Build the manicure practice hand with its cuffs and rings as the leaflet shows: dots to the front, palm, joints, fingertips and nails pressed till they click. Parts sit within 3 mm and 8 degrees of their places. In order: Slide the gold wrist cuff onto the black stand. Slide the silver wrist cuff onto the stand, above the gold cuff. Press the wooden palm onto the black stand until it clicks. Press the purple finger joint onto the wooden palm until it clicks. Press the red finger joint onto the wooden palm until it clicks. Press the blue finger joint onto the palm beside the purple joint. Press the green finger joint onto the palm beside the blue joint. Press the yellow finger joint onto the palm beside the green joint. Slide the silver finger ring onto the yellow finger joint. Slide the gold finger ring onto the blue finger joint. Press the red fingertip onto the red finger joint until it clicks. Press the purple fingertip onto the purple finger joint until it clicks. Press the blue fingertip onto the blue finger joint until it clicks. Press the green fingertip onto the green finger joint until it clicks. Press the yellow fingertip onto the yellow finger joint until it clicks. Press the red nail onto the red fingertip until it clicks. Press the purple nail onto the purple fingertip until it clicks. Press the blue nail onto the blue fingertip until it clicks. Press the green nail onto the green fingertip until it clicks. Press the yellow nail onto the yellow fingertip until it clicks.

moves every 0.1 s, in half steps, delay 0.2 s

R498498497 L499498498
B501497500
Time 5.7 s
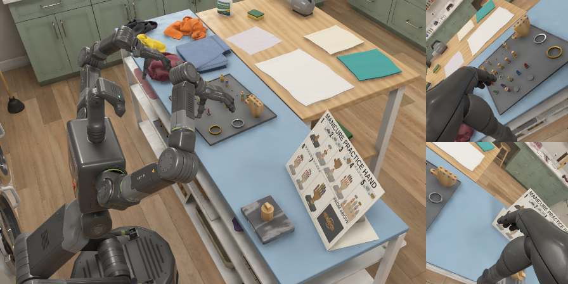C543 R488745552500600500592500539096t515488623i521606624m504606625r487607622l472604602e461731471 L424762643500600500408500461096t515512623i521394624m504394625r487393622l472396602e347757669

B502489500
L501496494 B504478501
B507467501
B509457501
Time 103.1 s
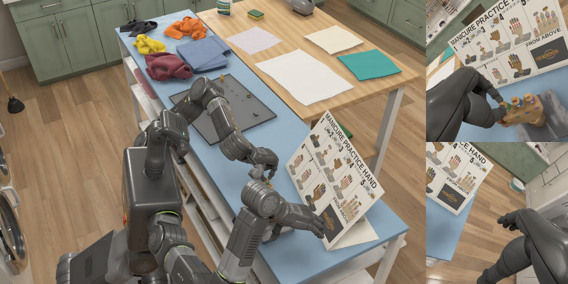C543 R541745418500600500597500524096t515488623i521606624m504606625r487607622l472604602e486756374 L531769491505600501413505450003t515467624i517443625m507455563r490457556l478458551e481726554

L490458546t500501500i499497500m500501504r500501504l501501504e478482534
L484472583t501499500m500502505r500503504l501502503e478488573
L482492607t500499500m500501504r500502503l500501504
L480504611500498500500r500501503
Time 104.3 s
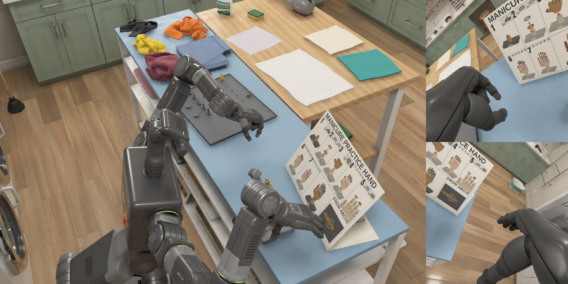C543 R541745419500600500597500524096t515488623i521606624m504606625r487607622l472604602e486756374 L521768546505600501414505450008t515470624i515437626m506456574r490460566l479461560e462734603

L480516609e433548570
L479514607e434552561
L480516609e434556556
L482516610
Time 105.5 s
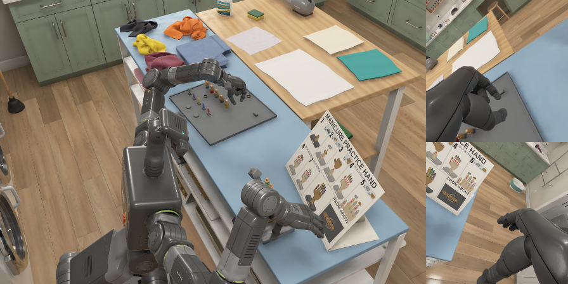C543 R541745419500600500597500524096t515488623i521606624m504606625r487607622l472604602e486756374 L510779615506600502414506450008t515470624i515437626m506457575r490460566l479461560e422769631

L480516609
L480516609
L481516606
L481516606
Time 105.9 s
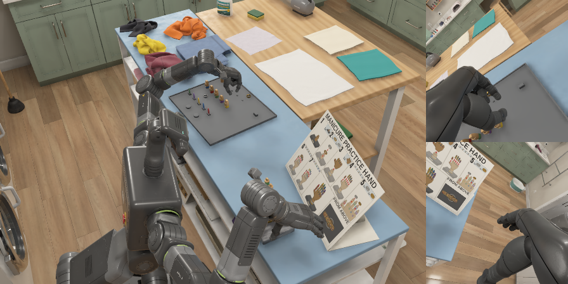C543 R541745419500600500597500524096t515488623i521606624m504606625r487607622l472604602e486756374 L506783638506600502414506450008t515470624i515437626m506457575r490460566l479461560e414775631

L482516607
L480516609
L482516607503500498500
L482516605
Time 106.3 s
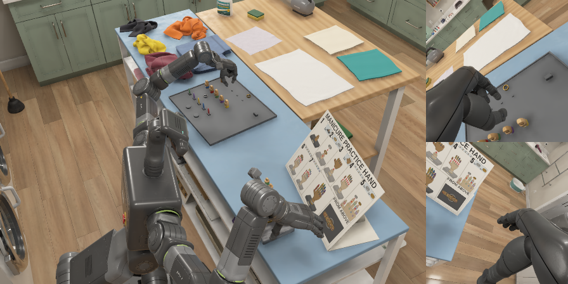C543 R541745419500600500597500524096t515488623i521606624m504606625r487607622l472604602e486756374 L502787661505600502414506450008t515470624i515437626m506457575r490460566l479461560e412777631

Re498500501 L481516606e516486501
L481514606
L482514607
L483522602
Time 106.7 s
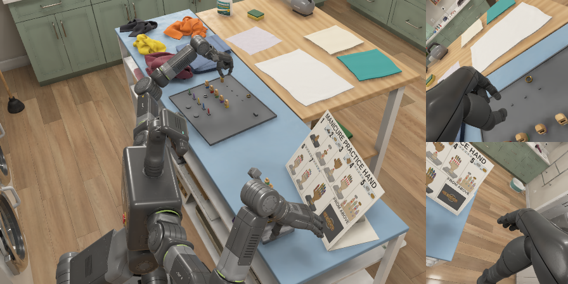C543 R541745419500600500597500524096t515488623i521606624m504606625r487607622l472604602e486756374 L498791684506600502414507450008t515470624i515437626m506457575r490460566l479461560e415775631

L486528587503498500500
L487532575
L492536562
L495542542
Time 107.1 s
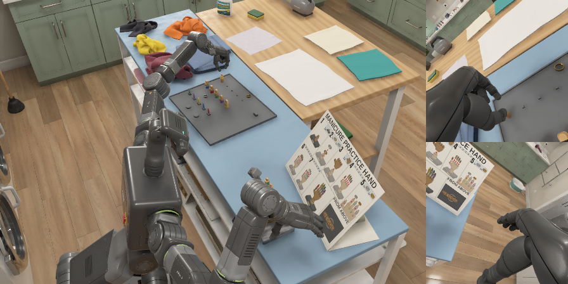C543 R541745419500600500597500524096t515488623i521606624m504606625r487607622l472604602e486756374 L495798703506600503414507450008t515470624i515437626m506457575r490460566l479461560e427771631

L496540524
L497522510
hold
hold
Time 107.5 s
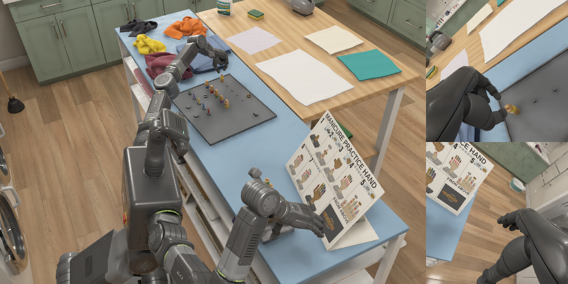C543 R542745419500600500597500524096t515488623i521606624m504606625r487607622l472604602e486756374 L494806710506600503414507450008t515470624i515437626m506457575r490460566l479461560e434772630

hold
hold
hold
L501496494
hold
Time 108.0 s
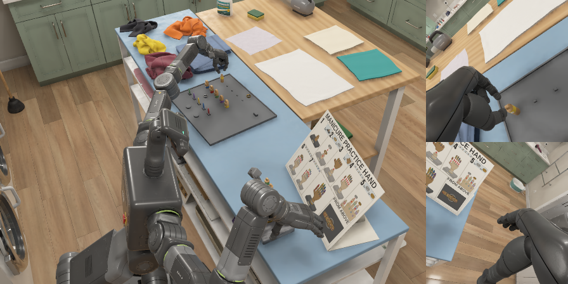C543 R541745419500600500597500524096t515488623i521606624m504606625r487607622l472604602e486756374 L494806710506600504414507450008t515470624i515437626m506457575r490460566l479461560e435772630

hold
hold
L498512497
L496526495t500498500i500503500
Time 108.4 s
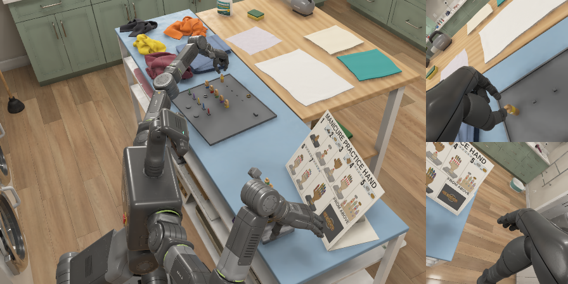C543 R541745419500600500597500524096t515488623i521606624m504606625r487607622l472604602e486756374 L494806709506600504414507450008t515470624i515437626m506457575r490460566l479461560e434772631

L495524496500498500500t500496500i501505500
L496510498i501506500
Lt500496500i501506500
Lt500497500i500506500
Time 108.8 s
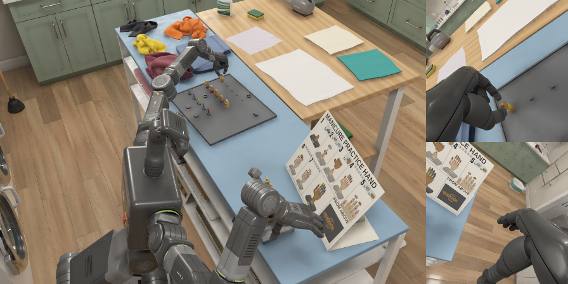C543 R541745419500600500597500524096t515488623i521606624m504606625r487607622l472604602e486756374 L494810709506600503414507449003t515467624i516440626m506457575r490460566l479461560e431775631

Lt500497501i500506500
Lt500501500i500503499
Lt500494498i501508497m500500499r500499499l500499499
L499494498t501489496i502511496m500500497r500500497l500500498
